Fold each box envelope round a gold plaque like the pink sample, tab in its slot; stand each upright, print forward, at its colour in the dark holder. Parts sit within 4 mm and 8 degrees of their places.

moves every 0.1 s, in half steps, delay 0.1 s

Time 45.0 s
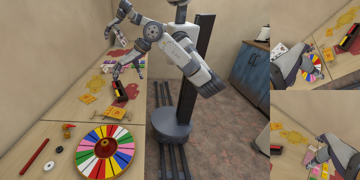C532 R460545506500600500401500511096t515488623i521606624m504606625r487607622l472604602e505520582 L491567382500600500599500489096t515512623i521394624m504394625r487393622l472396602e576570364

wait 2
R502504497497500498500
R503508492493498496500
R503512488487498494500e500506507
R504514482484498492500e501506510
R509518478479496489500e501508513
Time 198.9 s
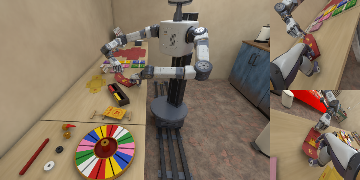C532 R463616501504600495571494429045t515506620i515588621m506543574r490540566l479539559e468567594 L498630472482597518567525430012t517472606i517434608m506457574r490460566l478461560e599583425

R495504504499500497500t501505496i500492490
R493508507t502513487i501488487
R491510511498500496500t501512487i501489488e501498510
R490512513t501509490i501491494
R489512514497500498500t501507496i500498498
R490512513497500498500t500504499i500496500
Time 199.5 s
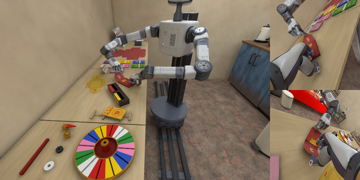C532 R461618503506600494570491430024t516519607i517573607m506543574r490540566l479539559e468567596 L498630472482597518567525430012t517472606i517434608m506457574r490460566l478461560e599583425

R490512513498500496500t500503500
R490512513498500496500
R491510511i500499500
R493510507498500499500t500501499i500496499m500500499r500500499
R494520501498500496500t500501500i500499500m500501500r499500500
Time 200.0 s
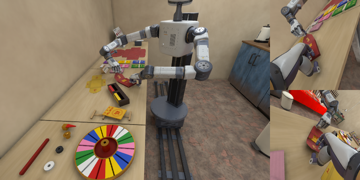C532 R459620506508599491570488430019t517523606i517570608m506543574r490540566l479539559e469568598 L498630472482597518567525430012t517472606i517434608m506457574r490460566l478461560e599583425

R494532499496500495500i500501500
R492542497496500495500i500502500m500500501 Li499498503
R488544500i500501500
R490540496r501500500
R494532494502500501500
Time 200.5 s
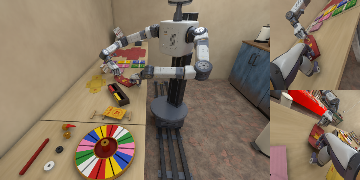C532 R458627506511599489570484430018t516524606i517570607m506544575r489540566l478539559e470572597 L498630472482597518567525430012t517472606i517434608m506457574r490460566l478461560e599583425

R501518491
R504508490
R505508492508500510500
R504510493517500518500e492478490
R503510495521500520500
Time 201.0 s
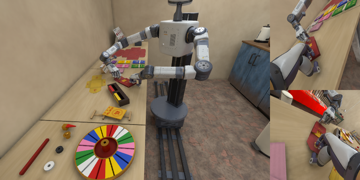C532 R458632505509599491570488430018t517524606i517570607m506544575r490540566l479539559e470574594 L498630472482597518567525430012t517472606i517434608m506457574r490460566l478461560e599583425

R502510497519500519500t501500500
R503508495515500514500 Li499498503
R503506495513500510500i499503502
R503506495509500508500i499504503
R506506494509500508500
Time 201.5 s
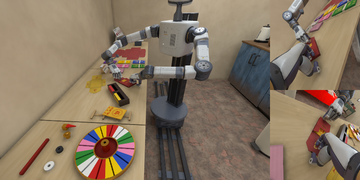C532 R458632504495600505570507429017t517523607i518567605m506543575r490540566l479539559e468569591 L498630472482597518567525430012t517472606i517434608m506457574r490460566l478461560e599583425

R507506493503500502500i499505504
R507508493498500496500t499500500i498506505
R507510493490500489500i498507504
R506510494487500487500i498507504
R505512496487500487500i498507503
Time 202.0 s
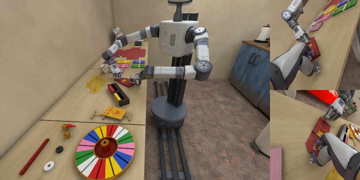C532 R459631503495600504570506429017t517523607i517568607m506543575r490540566l479539559e468569591 L498630472482597518567525430012t517472606i517434608m506457574r490460566l478461560e599583425

R502512497489500488500i499507503
R501512498494500491500t500501500
R501510498499498497500i499505502
R501502498513498510500
R497494501519500519500i499503501
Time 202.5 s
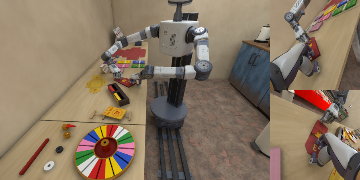C532 R460632503502600497571496429019t517524606i516572609m506543575r490540566l479539559e469571592 L498630472482597518567525431012t517472606i517434608m506457574r490460566l478461560e599583425

R491490506509500508500 Li499498502
R485492512490500489500i500501500e501498517
R482498514479500480500t500499500i500497499
R483504515479500480500i501496498
R490506508487500487500i501496498 Li499499503
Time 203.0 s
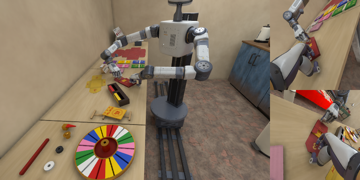C532 R457630505505600495571493429019t517524606i516573609m506543575r490540566l479539559e469571595 L498630472482597518567525430012t517472606i517434607m506457574r490460566l478461560e599583424

hold
hold
hold
R499506497498500496500
R500512496497500493500
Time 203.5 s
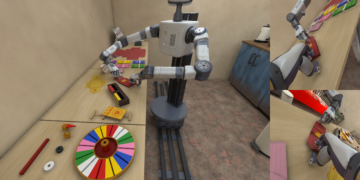C532 R457630506508599491570487430018t517523606i517570607m506543575r490540566l479539559e469572595 L498630472482597518567525430012t517472606i517434608m506457574r490460566l478461560e599583425

R504512493
R507506488499500497500
R509500489498500496500
R506492490494500494500t500501500
R504484493494500494500t501500500
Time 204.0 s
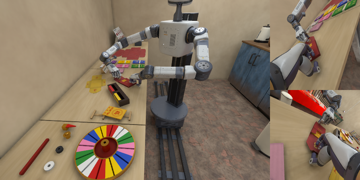C532 R458631504512599489570483430019t517523606i517570607m506543575r490540566l479539559e470574594 L498630472482597518567525430012t517472606i517434608m506457574r490460566l478461560e599583425

R504478493496500495500 Li499499502
R507478488498500496500t500500501
R510478485498500496500t499500500
R514478481496500495500
R518478476
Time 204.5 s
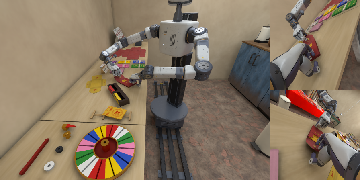C532 R461625501516597485569478431018t517523607i517570607m506543575r490540566l479539559e470574594 L498630472482597518567525430012t517472606i517434608m506457574r490460566l478461560e599583425

R521482471497500498500
R523484467495500497500e499496487
R525484468493500493500
R524480470490500489500
R522478472481500481500
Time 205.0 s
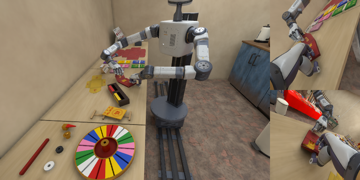C532 R467620493520596480568472432018t516523606i517570607m506543575r490540566l479539559e469574590 L498630472482597518567525430012t517472606i517434608m506457574r490460566l478461560e599583425

R522478472473500471500
R524482473467500465500
R527488472464500463500t501501500m500500499
R527502472470502469500
R524514473479502477500
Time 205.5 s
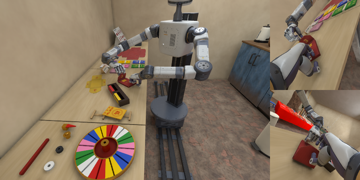C532 R474615486543580458556440443018t517523606i517570607m506544574r490540566l479539559e474585588 L498630472482597518567525430012t517472606i517434608m506457574r490460566l478461560e599583425

R518520478485500486500
R513522487491500492500
R498522499
R489524510502500501500t499500500
R482524514507500504500
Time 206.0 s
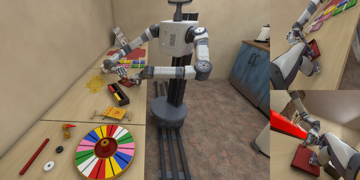C532 R478618482550571450550430449018t517524606i517570607m506544574r490540566l479539559e477590586 L498630472482597518567525430012t517472606i517434608m506457574r490460566l478461560e599583425

R482524517511500509500
R483522515513500513500t500498500
R484522514515500517500
R486518510522498521500 Li499500503
R486516510526498526500
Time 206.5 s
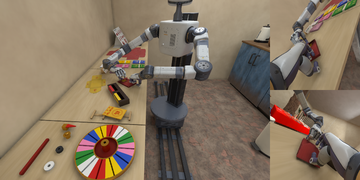C532 R473625487542581459557441442017t517524606i517570607m506544574r490540566l479539559e475587587 L498630472482597518567525430012t517472606i517434608m506457574r490460566l478461560e599583425

R486514510530500531500t500498501
R485518512532500532500
R485518512
R486516510503500502500
R494516506t501500500
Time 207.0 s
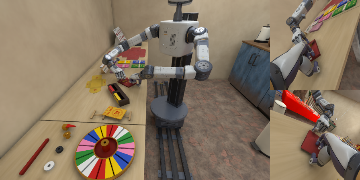C532 R469629490523595478567468433019t517523606i517570607m506544574r490540566l479539559e472581588 L498630472482597518567526431011t517472606i517434608m506457574r490460566l478461560e599583425

R501512498 Li500499502
R506510494497500498500t500501500
R508508491496500495500i499500501
R508506491t500501500
R509504489 Li499499501
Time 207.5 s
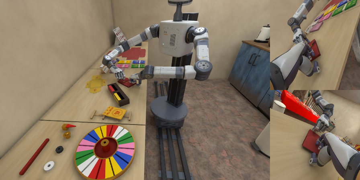C532 R469629490525594475566465433019t517523607i517570607m506544574r490540566l479539559e472582588 L498630472482597518567525431011t517472606i518434608m506457574r490460566l478461560e599583425

R508502491i500500501
R507500493
Rt501501500
hold
R502502497
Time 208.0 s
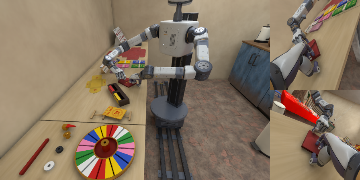C532 R471629489526593475566464434019t517523607i517570608m506544574r490540566l479539559e473582587 L498630472482597518567525430012t517472606i517434607m506457574r490460566l478461560e599583425

Ri500500499 Li499499503
hold
Rt500502499
hold
hold
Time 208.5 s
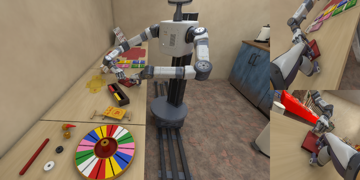C532 R471629489526593475566464434018t517523606i517570608m506544574r490540566l479539559e473582587 L498630472482597518567525430011t517472606i517434607m506457574r490460566l478461560e599583425

hold
R500502496
R503502495500500500500
R504502493502500501500
R504502493502500504500t501502500
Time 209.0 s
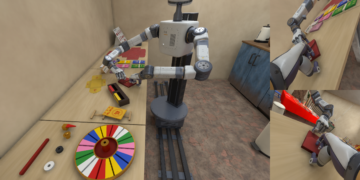C532 R471629489526593475566464434018t517524606i517570608m506544574r490540566l479539559e473582587 L498630472482597518567525430011t517472606i517434607m506457574r490460566l478461560e599583425

R504502493507500507500t501502500 Li499498503
R503504495511500512500
R503506495515500514500
R502506497515500514500
R502508497513500513500t500502500
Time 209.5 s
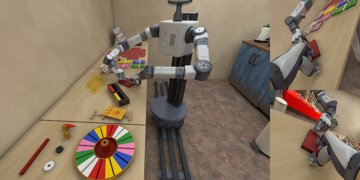C532 R471629488519597482568474431018t517523606i517570607m506544574r490540566l479539559e472580586 L498630472482597518567525430011t517472606i517434607m506457574r490460566l478461560e599583425

R501508498510498511500 Li499498503
R501508498
R501508498503500502500i500501502
Li499498503
hold
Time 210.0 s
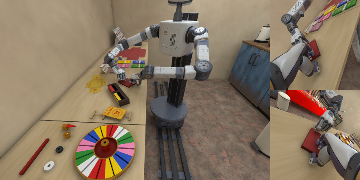C532 R471629488512599488570483430018t517523607i517570606m506544574r490540566l479539559e471577585 L498630472482597518567525430011t517472606i517434608m506457574r490460566l478461560e599583425

Ri499501503
R500508500503500502500
R500510500505500503500t499503499i499502503
Ri499502503
R499508502502498501500
R496504502498498496500e500496504
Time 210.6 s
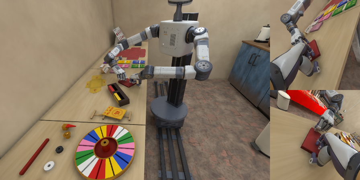C532 R471629488511599490569485430018t517524607i517569607m506544574r490540566l479539559e471577584 L498630472482597518567525430011t517472606i517434608m506457574r490460566l478461560e599583425

R495498504493500493500i499502503
R489486510489500488500 Li499497503
R481468519485500486500t501500500
R471450527485500483500t500498500i500499498
R466438535481500481500
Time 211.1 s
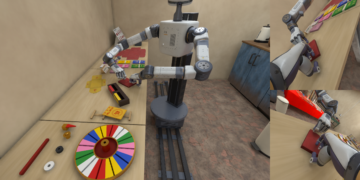C532 R470626490518597483568475432017t516526606i516572610m506544574r490540566l479539559e471577588 L498630472482597518567526430012t517472606i517434608m506457574r490460566l478461560e599583425

R463430541479500477500t500498500
R463426541477500476500
R463428541475500475500e499492528
R463428541477500476500
R466436535480500478500
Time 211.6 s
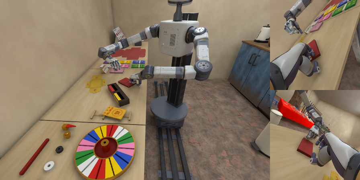C532 R462608500535587465561450439018t517524606i517570608m506544574r490540566l479539559e471576596 L498630472482597518567526430012t517472606i517434608m506457574r490460566l478461560e599583425

R473450528485500483500
R482470517489500488500
hold
hold
R498502499 Li499498502
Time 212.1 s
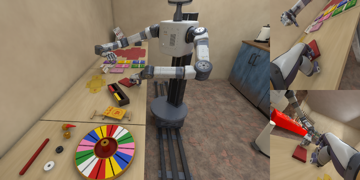C532 R457596506546576454554436446018t517524606i517570608m506544574r490540566l479539559e471576599 L498630472482597518567526430012t517472606i517434608m506457574r490460566l478461560e599583425

R498502499
L501512498t499506500i498491502
L502504497t498515506i497477508
L505494496t498519514i496462516
L506486494t499526517i498457510
L506482494t500526512i502475504
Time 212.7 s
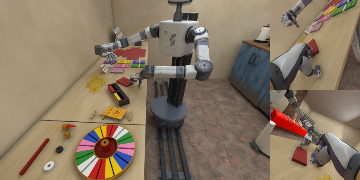C532 R457596505546577455554436446018t517524606i517570608m506544574r490540566l479539559e471576599 L499628471482597518567525430043t516485618i513396622m506457574r490460566l478461560e600581424

L504480493t497529504i503496500
L502482497499496497500t500528497i501505503
L496480502498480496500t500519494
L492476509496464495500t501504499
L486480515494450494500t500497501i500502501
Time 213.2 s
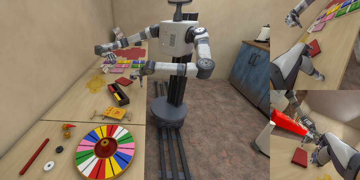C532 R457596505546577455554436446018t517524606i517570608m506544574r490540566l479539559e471576599 L499623470483598515574522436078t516517621i515393623m506457574r490460566l478461560e600578422

L479486518495442492500e485494502
L471490520498434492500
L468492520498428492500
L466492521496426491500
L466494521499424490500
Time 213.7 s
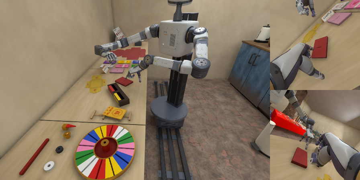C532 R457596505546577455554436446018t517524606i517570608m506544574r490540566l479539559e471575599 L492620475487599502599513489072t515512623i515394624m506457574r490460566l478461560e592580426

L464494520500424488500
L465498518502424489500
L465498518502426489500e410508564
L467500519505426489500e412502570
L472498518504436490500
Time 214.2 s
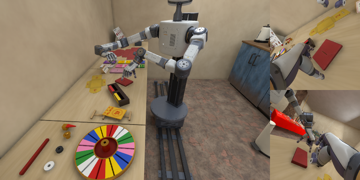C532 R457596505546577455554436446018t517524606i517570608m506544574r490540566l479539559e471575599 L484618479495600498589505546072t515513623i515394624m506457574r490460566l478461560e575584437

L479500515503450492500
L489500507501470494500
hold
L500500500500498500500
hold
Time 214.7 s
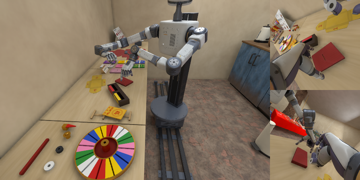C532 R457596505546577455554436446018t517524606i517570608m506544574r490540566l479539559e471575599 L481618482500600500571500571072t515513623i515394624m506457574r490460566l478461560e563584448

hold
hold
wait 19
R484500507500498500500 L486500508500498500500
R471500513500496500500 L472500515500496500500
R462500516500494500500 L463500522500494500500
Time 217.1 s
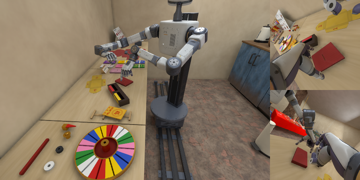C532 R456596506546577455554436446018t517524606i517570608m506544574r490540566l479539559e471575598 L480618482500600500570500571072t515513623i515394624m506457574r490460566l478461560e563584449

R464502515 L466500521500494500500
R478500510 L480498513
R492500505500498500500 L492498505
hold
hold
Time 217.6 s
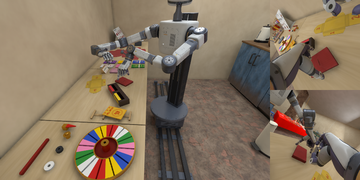C532 R449596509547576456556435448018t517524606i517570608m506544574r490540566l479539559e470574593 L474618486500600500568500573072t515513623i515394624m506457574r490460566l478461560e557583455

hold
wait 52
Lm500500501
Li501500500m500499510r500500503
Li503500500m499491529r500501521l502504511
Li505500500m498465546r498478548l500493536
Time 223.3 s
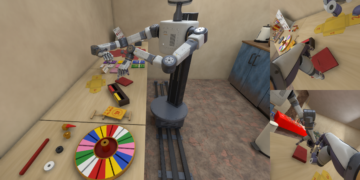C532 R449596509548576456556435448018t517524606i517570608m506544574r490540566l479539559e470574593 L474618486500600500568500573072t515513623i516395624m506457579r490460567l479461560e557583455

Lm498446540r496444552l495462548
Lm499450522r497439535l491434531
Lm500467505r500456510l493447511
Lm500485500r501479499l498469494
Lr501490498l500489495
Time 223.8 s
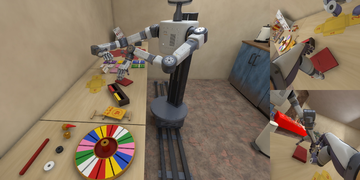C532 R449596509548576456556435448018t517524606i517570608m506544574r490540566l479539559e470574593 L474618486500600500568500573096t515513623i521395624m504398625r487401623l472404606e557583455

hold
Rt501499503i500502504m500500503
Rt501491512i500512513m499501517r499498509l500500502 Ll500498499
Rt501479517i501525516m498519539r498507535l501498520
Rt501469514i502528512m498552547r495537554l498517544
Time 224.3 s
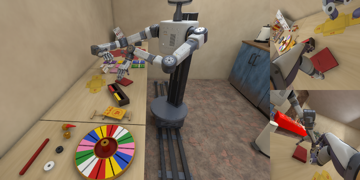C532 R449596509548576456556435448026t518519614i516578617m506543584r490539571l479539560e470574593 L474618486500600500568500573096t515512623i521395624m504394625r488393622l472396602e557583455

Rt500473506i505522503m499556534r497561546l492551545
Rt498485500m500545512r498555522l492565523
Rt497494498i503504499m500521500r501534503
Ri501504499m500509499r501515498l500519495
Rr501508499l501505498
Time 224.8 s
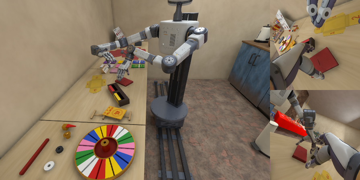C532 R449596509548576456556435448096t516489623i521603625m504604625r487601623l472599605e470574593 L474618486500600500568500573096t515512623i521395624m504394625r488393622l472396602e557583455

Rt499514501i500492500m500490500r500493499l501490504 L500506500
Rt500519502i500488501m500488500r500490499l500492504 L498524499
Rt500517501i500486500m500488500r500490499l500490504 L498540499502500501500
Rt500514500i500488500m500488500r500489500l500487501 L498544499
Rt500512500i500487500m500488500r500487500l500489501 L500538500e504510500
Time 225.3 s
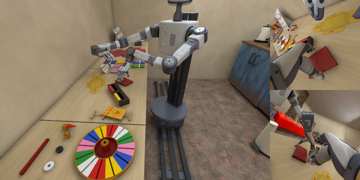C532 R449596509548576456556435448072t515506624i521592625m504594625r487595621l472590609e470574593 L474623486500600500568500573096t515512623i521395624m504394625r488393622l472396602e558585456

Rt500506500i500487500m500488500r500487500l500495500 L500526500
Rt500504500i500495500m500490500r500489500l500498500 L500516500
Rt500502500i500496500m500495500r500495500
Rt500499500i500499500m499500500r500497500
R500500500t500509499i500493499m500499499
Rt500501500i500499500m500499500
